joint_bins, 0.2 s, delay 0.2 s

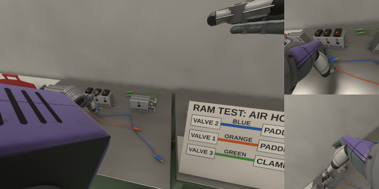R joints 97 26 -45 136 -129 75 -47, 355 102 573, 1 97 -23, 100 -2 -1, 96, tips 15 -12 123, 21 106 124, 4 106 125, -13 107 122. L joints -24 56 33 100 40 -56 71, 323 585 80, 22 -19 -96, -39 -91 9, 2, tips 18 -34 106, 18 -57 108, 7 -45 63, -10 -43 56. Torso joints 504. Base. Head 41 38. Camera 108 57 592, 60 52 -61, 66 -75 0

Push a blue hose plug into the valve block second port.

129 128 128 128 128 128 128 255 128 128 128 128 128 128 128 128 128 128 128 128 147 126 114 117 105 115 153 0 128 128 128 128 128 128 128 128 128 128 128 128 128 128 128 128 128 128
